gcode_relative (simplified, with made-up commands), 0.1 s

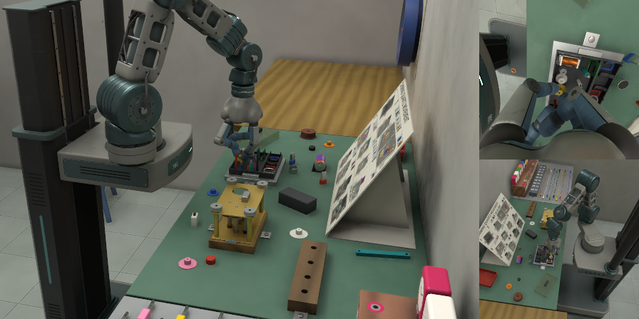R 319 92 52, 0 -4 -100, 84 -55 2, 8, tips 0 -13 157, -23 0 98, 0 14 157, -21 0 124. Base. Camera 650 -1205 617, -23 89 -40, 97 26 2

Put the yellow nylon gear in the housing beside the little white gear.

G91 G1 X-0.1 Y0.0 Z-0.9 A0.0 B0.0 C0.0 S0.0
